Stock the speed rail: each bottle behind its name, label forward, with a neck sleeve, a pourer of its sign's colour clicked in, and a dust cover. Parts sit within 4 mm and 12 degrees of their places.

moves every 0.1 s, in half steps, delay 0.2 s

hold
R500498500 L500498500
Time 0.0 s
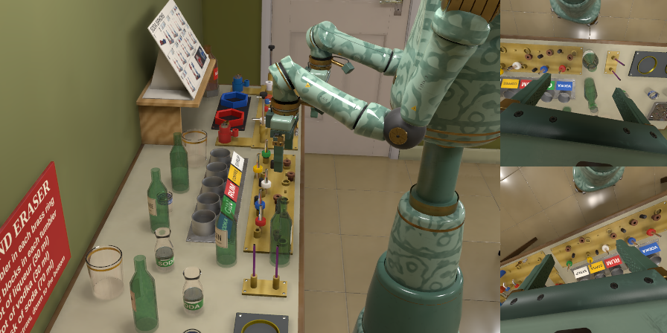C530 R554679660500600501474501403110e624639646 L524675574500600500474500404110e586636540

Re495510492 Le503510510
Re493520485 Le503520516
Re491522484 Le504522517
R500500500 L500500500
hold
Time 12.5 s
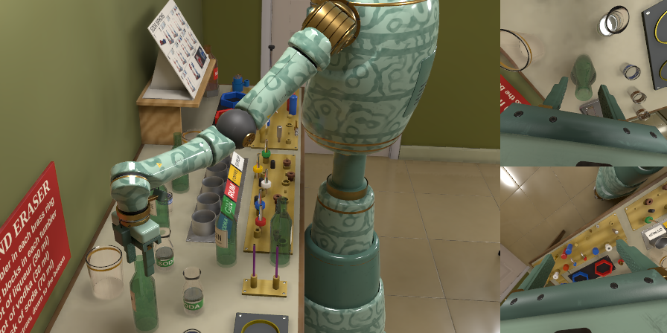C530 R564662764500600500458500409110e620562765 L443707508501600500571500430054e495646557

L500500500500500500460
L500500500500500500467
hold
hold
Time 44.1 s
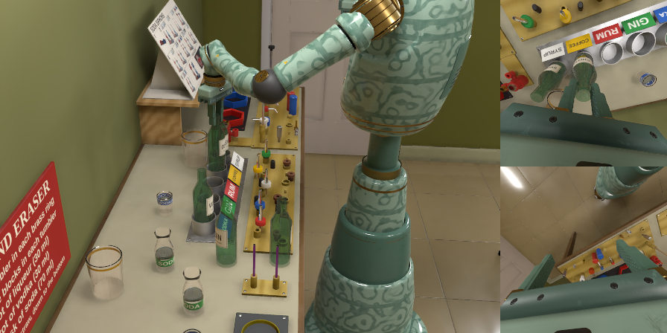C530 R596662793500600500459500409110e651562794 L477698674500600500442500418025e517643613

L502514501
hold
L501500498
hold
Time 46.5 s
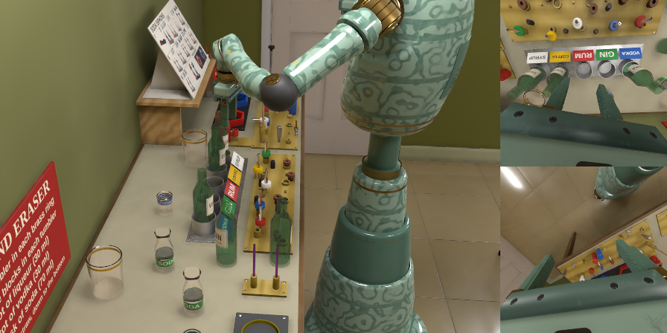C530 R596662793500600500459500409110e651562794 L490686646500600501466500406048e522634580

L544508399499484497500
L544508401501484498500
L544510401500484500500
L543510403498484499503
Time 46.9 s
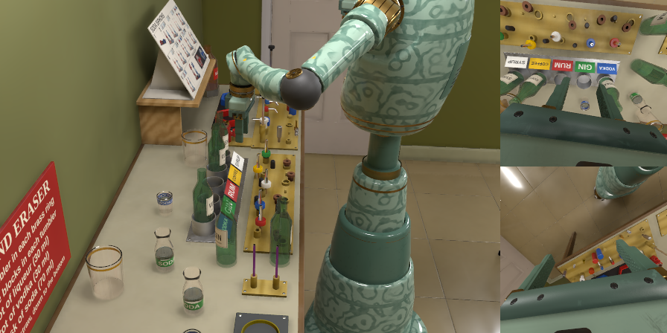C530 R596662793500600500459500409110e651562794 L499687624500600500478500402048e533622561

L544512401499484497500
L542512405501486498500
L542512405500486500500
L542514405500484500500
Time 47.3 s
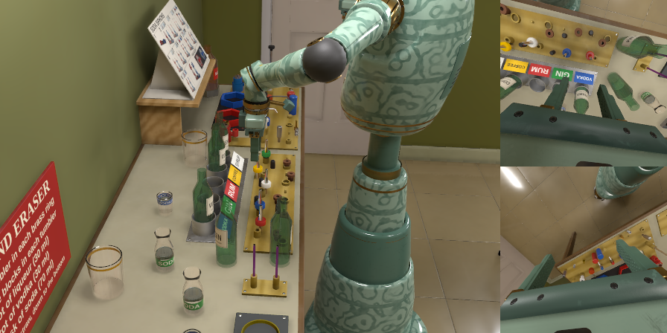C530 R596662793500600500459500409110e651562794 L509690602500600500490500400051e543599549

L542514405500484500500
L541514409500484500500
L535512424500486500500
L526510442500490500500
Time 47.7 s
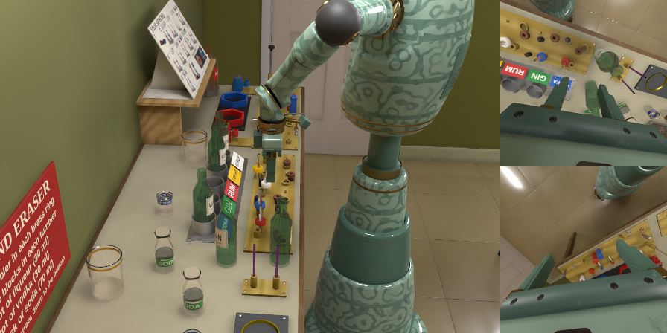C530 R596662793500600500459500409110e651562794 L517693583500600500500500400051e548580549

L514506469
L504502491
hold
hold
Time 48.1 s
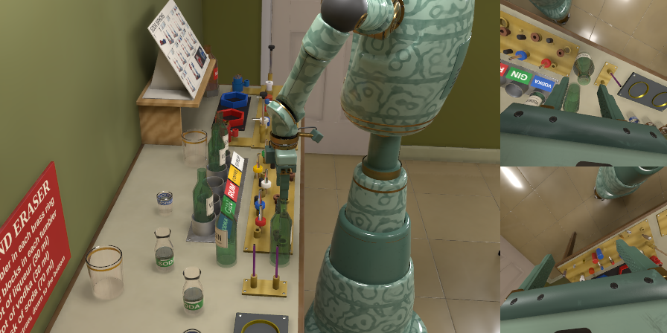C530 R596662793500600500459500409110e651562794 L524695568500600500509500400051e550575549

hold
hold
hold
L499502502
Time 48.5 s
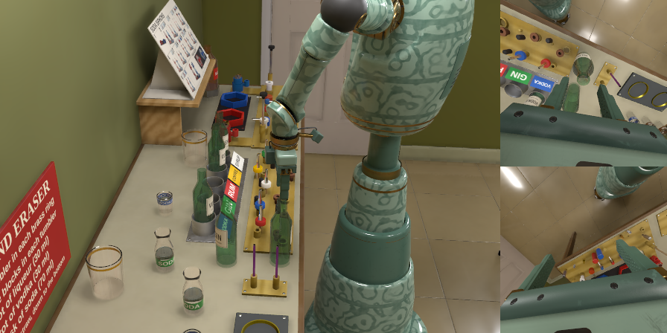C530 R596662793500600500459500409110e651562794 L524695568500600500509500400051e550575549

hold
hold
hold
L503516499
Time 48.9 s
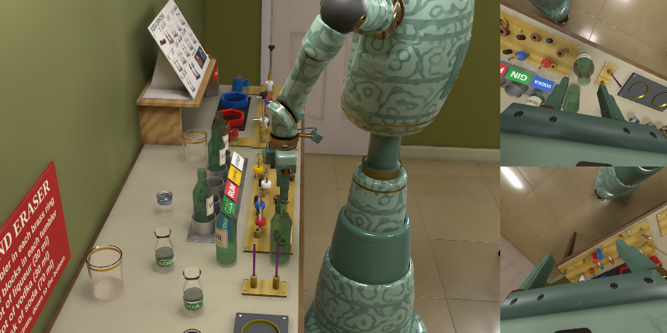C530 R596662793500600500459500409110e651562794 L524696568500600500509500400051e549576549

L503534499501498498500
L503538499
L501536498500500500500
L501532498
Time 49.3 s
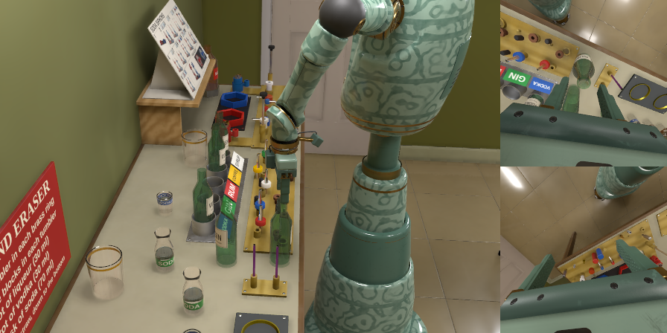C530 R596662793500600500459500409110e651562794 L525698568501600500509500400051e549579549

L502528501
L500516500
hold
L500500500
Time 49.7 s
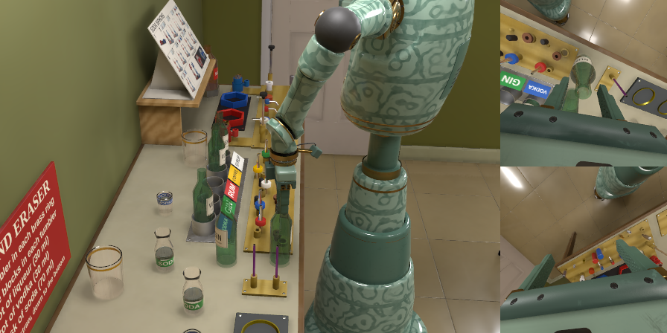C530 R596662793500600500459500409110e651562794 L525707568501600500510500400051e547586548

L502500501500500500460
L502500501500500500460
L500498500500500500460
L500498500500500500475
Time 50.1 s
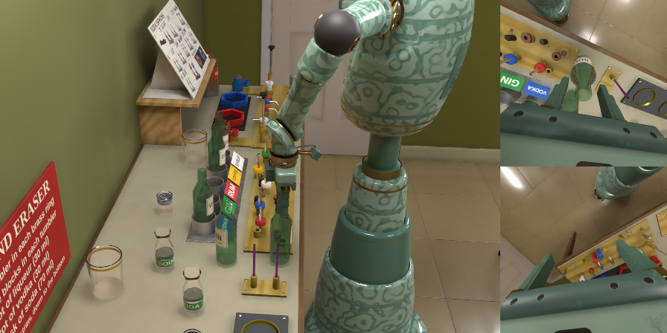C530 R596662793500600500459500409110e651562794 L525707568501600500510500400049e547587548

hold
hold
hold
hold
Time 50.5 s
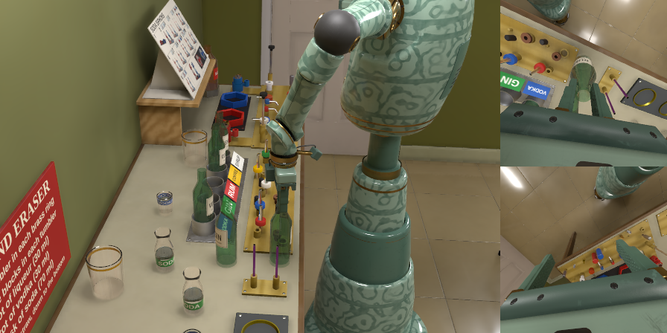C530 R596662793500600500459500409110e651562794 L525707568501600500510500400025e547587548

hold
hold
L501498498
hold
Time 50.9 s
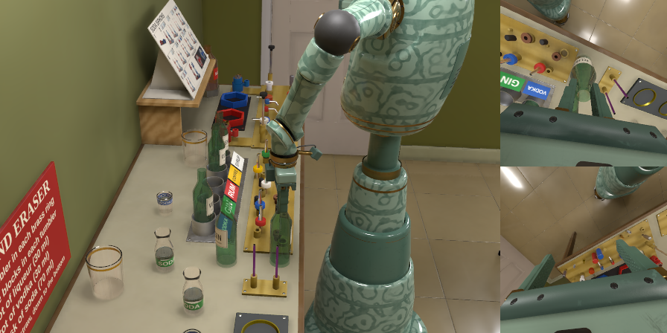C530 R596662793500600500459500409110e651562794 L525707568501600500510500400025e547587548

hold
hold
hold
Le511504493
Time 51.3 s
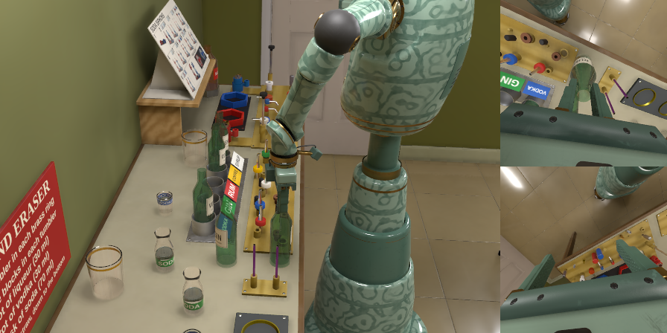C530 R596662793500600500459500409110e651562794 L525707568501600500510500400025e547587548

hold
Le510506495
Le513508494
L500482500500502500500
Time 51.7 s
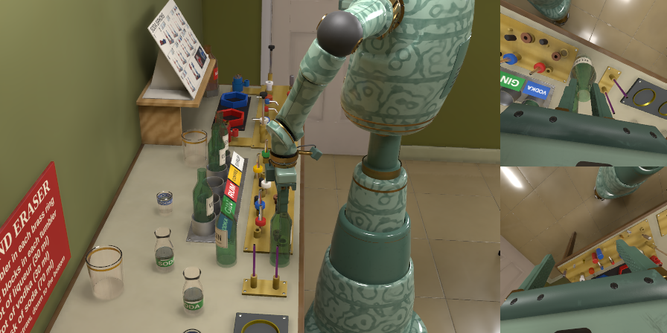C530 R596662793500600500459500409110e651561795 L525707568501600500510500400025e548587547

L500454500500506500500
L500428500500510500500e530442499
L499408502500510500500e540430502
L499400504500512500500e541424509
